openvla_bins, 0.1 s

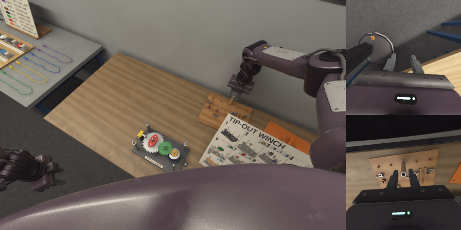R 332 -104 832, 0 50 87, 87 43 -24, 29. L -451 247 611, 0 50 87, -48 -76 44, 41. Base. Head -10 60. Camera 1614, 0 -50 -87

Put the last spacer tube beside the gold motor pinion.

128 128 128 128 128 128 67 128 128 128 128 128 128 96 128 128 128 128 128
